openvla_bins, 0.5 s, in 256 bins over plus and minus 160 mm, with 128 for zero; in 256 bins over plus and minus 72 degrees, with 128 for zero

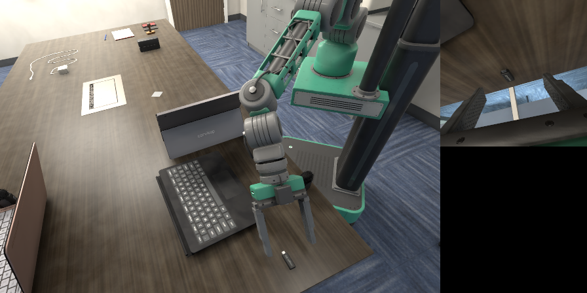R 156 218 519, 22 97 -1, 97 -22 13, 92. Camera 570, -7 -72 -70

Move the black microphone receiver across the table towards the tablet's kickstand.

133 152 130 127 128 128 106
